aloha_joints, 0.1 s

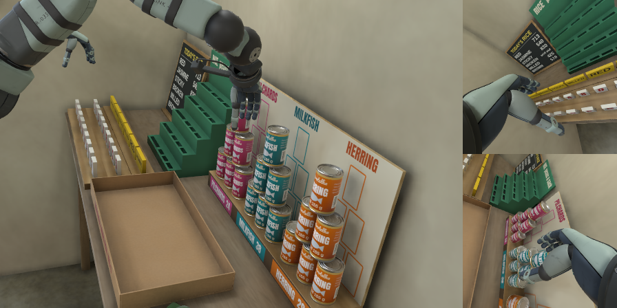R joints 148 24 -55 80 -62 -30 -28, 477 -492 342, 0 -1 -100, 94 35 0, 64, tips 13 1 105, 18 78 106, 4 78 105, -11 78 102. L joints 144 29 42 110 48 -2 -15, 538 177 307, 0 0 -100, -100 0 0, 81, tips 13 10 103, 18 -89 104, 3 -89 105, -11 -90 102. Torso joints 777. Base. Camera -260 -990 669, 75 52 -42, 61 -79 11
[2.516, 0.507, 0.726, 1.918, 0.836, -0.032, -0.262, 1.00, 0.013, 0.010, 0.103, 0.018, -0.089, 0.104, 0.003, -0.089, 0.105, -0.011, -0.090, 0.102, 2.581, 0.411, -0.962, 1.393, -1.076, -0.527, -0.487, 0.79, 0.013, 0.001, 0.105, 0.018, 0.078, 0.106, 0.004, 0.078, 0.105, -0.011, 0.078, 0.102, 0.777, 0.000, 0.000, 0.000]

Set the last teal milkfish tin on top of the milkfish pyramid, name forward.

[2.515, 0.506, 0.727, 1.918, 0.836, -0.031, -0.261, 1.00, 0.013, 0.010, 0.103, 0.018, -0.089, 0.104, 0.003, -0.089, 0.105, -0.011, -0.090, 0.102, 2.620, 0.315, -1.067, 1.638, -1.103, -0.443, -0.613, 0.79, 0.013, 0.002, 0.105, 0.018, 0.078, 0.106, 0.004, 0.078, 0.105, -0.011, 0.078, 0.102, 0.778, 0.000, 0.000, 0.000]
